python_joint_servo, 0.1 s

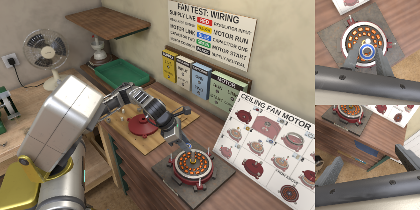R joints 103 114 -50 144 -52 69 -26, 269 -259 263, 66 46 -59, 74 -52 42, 110. L joints 93 33 -72 111 -108 92 58, 481 74 163, 50 -15 -86, -29 -96 0, 33. Torso joints 359. Base. Camera 267 -515 831, 15 78 -60, 97 -24 -7
right.servo_j([1.792, 1.984, -0.872, 2.511, -0.909, 1.198, -0.452])
right.gripper.move(0.110)
left.servo_j([1.622, 0.583, -1.254, 1.937, -1.879, 1.600, 1.014])
left.gripper.move(0.033)
torso.move(0.359)
base.move(0.000, 0.000, 0.000)

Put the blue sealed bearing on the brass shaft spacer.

left.servo_j([1.615, 0.553, -1.267, 1.866, -1.900, 1.576, 0.975])
left.gripper.move(0.027)
